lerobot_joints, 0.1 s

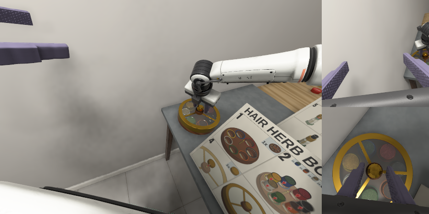R joints 105 14 -119 87 -98 72 108, 567 -112 92, 34 -23 -91, -55 -84 1, 50. L joints 25 60 49 144 -84 94 10, 361 293 449, 88 -38 -29, -45 -85 -25, 128. Torso joints 401. Base. Camera 148 14 519, 66 12 -74, 18 -98 0
{"right_j1.pos": 104.7, "right_j2.pos": 13.7, "right_j3.pos": -119.0, "right_j4.pos": 86.7, "right_j5.pos": -97.8, "right_j6.pos": 72.3, "right_j7.pos": 107.7, "right_grip.pos": 39, "left_j1.pos": 25.5, "left_j2.pos": 59.8, "left_j3.pos": 48.9, "left_j4.pos": 143.7, "left_j5.pos": -84.0, "left_j6.pos": 93.9, "left_j7.pos": 10.1, "left_grip.pos": 100, "t1.pos": 400.7, "forward.pos": 0.0, "left.pos": 0.0, "turn_left.pos": 0.0}

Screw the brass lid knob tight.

{"right_j1.pos": 103.5, "right_j2.pos": 17.5, "right_j3.pos": -116.4, "right_j4.pos": 85.0, "right_j5.pos": -93.1, "right_j6.pos": 70.1, "right_j7.pos": 93.1, "right_grip.pos": 39, "left_j1.pos": 25.5, "left_j2.pos": 59.8, "left_j3.pos": 48.8, "left_j4.pos": 143.7, "left_j5.pos": -84.1, "left_j6.pos": 93.8, "left_j7.pos": 10.2, "left_grip.pos": 100, "t1.pos": 400.8, "forward.pos": -0.1, "left.pos": 0.1, "turn_left.pos": 0.0}
